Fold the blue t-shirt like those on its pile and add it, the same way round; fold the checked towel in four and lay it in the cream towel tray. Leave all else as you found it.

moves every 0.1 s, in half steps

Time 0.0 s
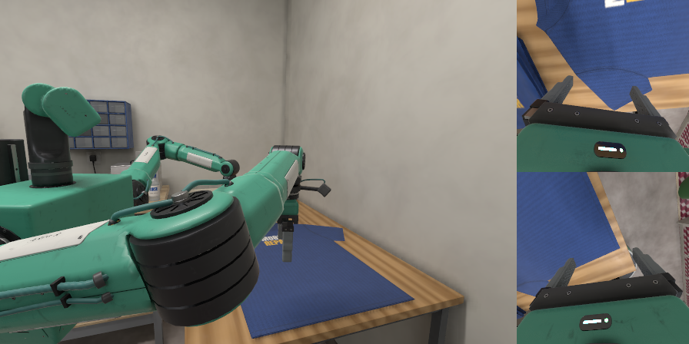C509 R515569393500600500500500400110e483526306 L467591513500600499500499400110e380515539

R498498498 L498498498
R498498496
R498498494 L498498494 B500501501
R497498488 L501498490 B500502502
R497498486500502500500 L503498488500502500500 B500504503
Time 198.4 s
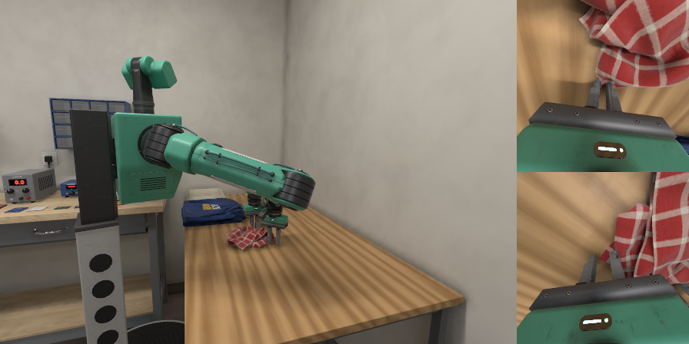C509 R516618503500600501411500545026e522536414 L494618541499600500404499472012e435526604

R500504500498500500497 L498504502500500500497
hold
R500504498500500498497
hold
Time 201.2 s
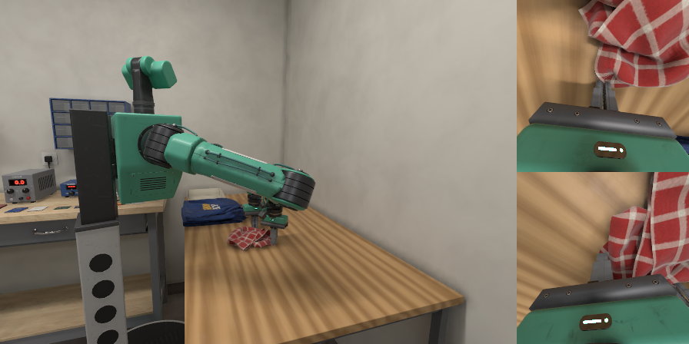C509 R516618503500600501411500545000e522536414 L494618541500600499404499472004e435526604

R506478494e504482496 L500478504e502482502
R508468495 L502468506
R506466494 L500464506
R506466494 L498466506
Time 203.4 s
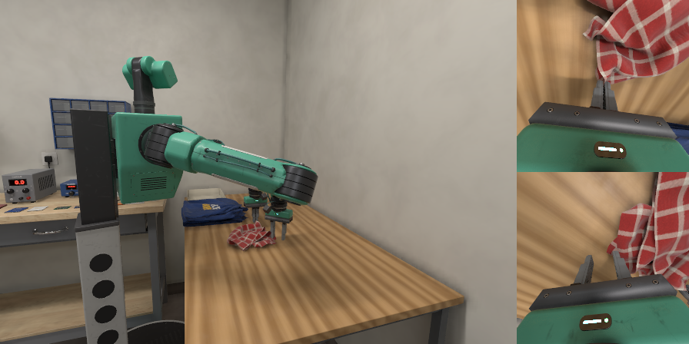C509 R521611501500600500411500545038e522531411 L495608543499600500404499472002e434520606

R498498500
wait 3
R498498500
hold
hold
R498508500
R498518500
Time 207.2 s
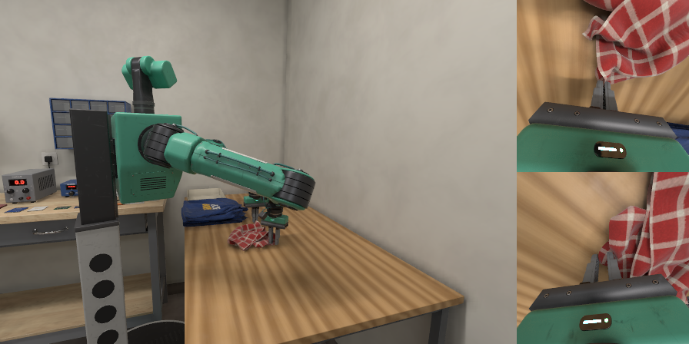C509 R516618503500600501411499545014e522536414 L495608543500600500404500472002e434520606

hold
R500508496498500498497
hold
R500506496496500498497
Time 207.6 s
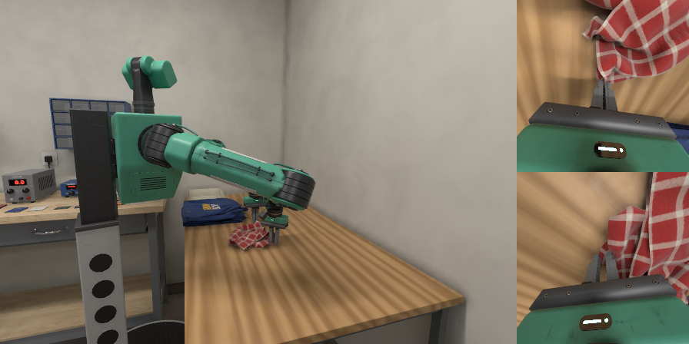C509 R516618503500600502411499545009e522536414 L495608543500600500404499472002e434520606

hold
R500508498498500500497
hold
hold
hold
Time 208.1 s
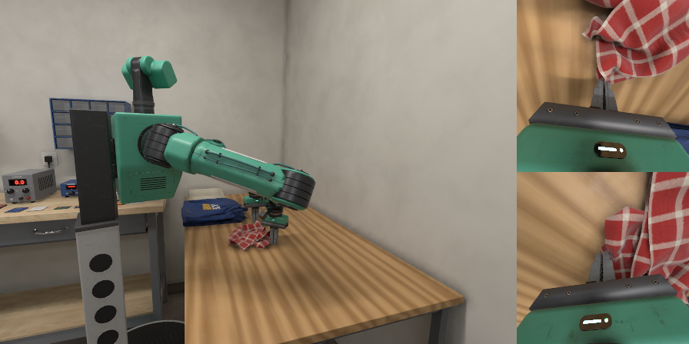C509 R517618503499600501411499545003e522536414 L495608543500600500404499472002e434520606

R504494494 L500490502500494500500
R509478491 L500480504500486500500
R511458489 L502468506500480498500
R511440485 L501458508500474498500
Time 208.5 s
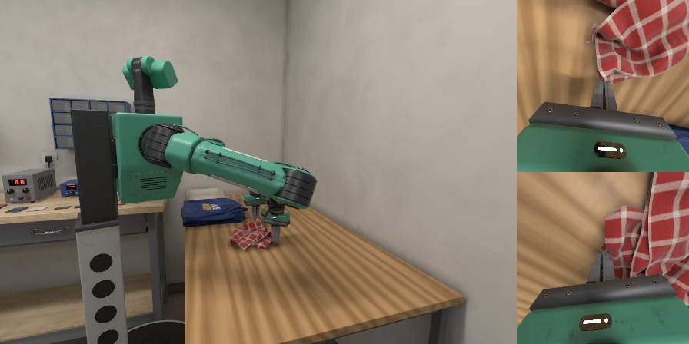C509 R519614502500600501411499545003e522533412 L496605544500600500407500464002e434518607

R513434483e504466480 L501454510500470500500
R515436483e503464482 L503454510500468500500e500474504
R517440481500496498500 L507454511500468500500
R516444481500488498500 L509456511500466498500
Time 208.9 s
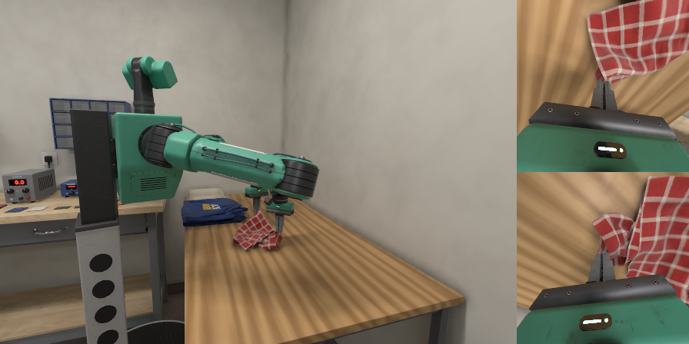C509 R522602499500600501411500545003e522526406 L497596546500600500416500446002e433513608

R516446481498484498500 L509454511500464496500
R513446483500484496500 L511454511500464496500
R514448481500484496500 L513454513498466496500
R516450479500484496500 L515456513498466496500
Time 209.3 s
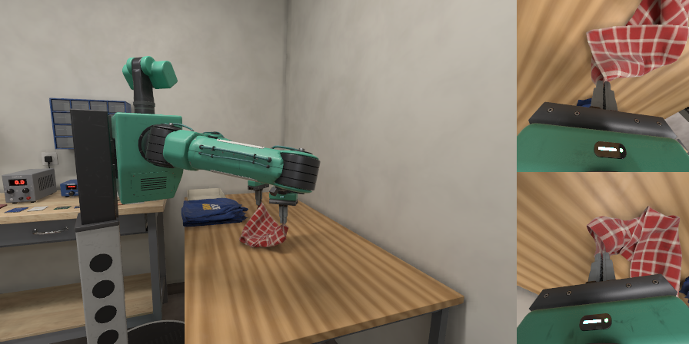C509 R526589494503600501406502533003e521521401 L500586548503600500435502424002e431508610

R516454479498484496500e497490492 L515456513500464496500e500476500
R514454479500484496500e495476482 L517454513500464498500e502472498
R514454477500484498500 L517454513500464496500
R516452479500484498500 L515456513498464496500
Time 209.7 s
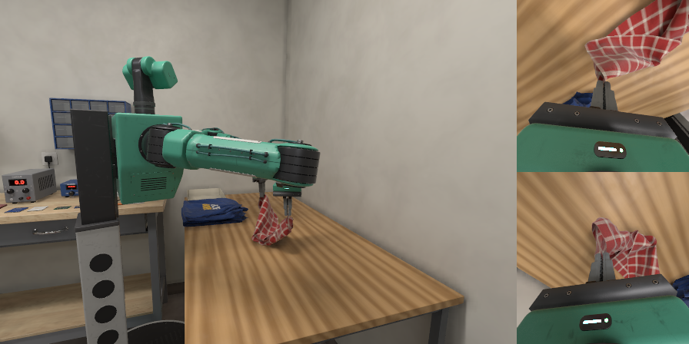C509 R530579489505600502402505521003e520515396 L504576551505600501458503409002e431503610

R514456479500484496500 L515458515498464496500
R514456479500484496500 L515456515500466496500
R514456477498484496500 L513458511500466496500
R514456477498484496500 L513458509498464496500
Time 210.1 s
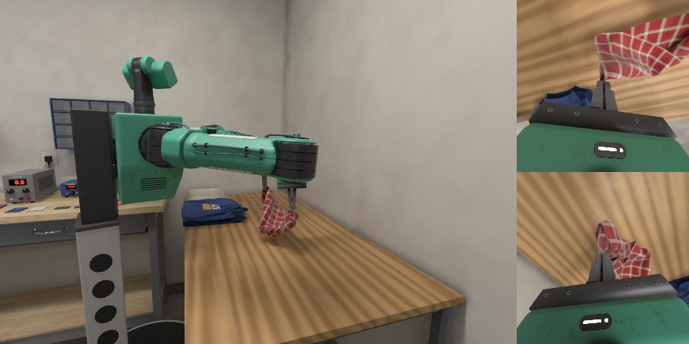C509 R533570484507600502401507509003e518512391 L508567554507600502483503401002e431499610

R514458477500486498500 L513460511496464496500e500478496
R514456479500488498500 L511462513496464496500
R514458479498488498500 L511462513498464496500
R514458477498488496500 L511462511498466498500
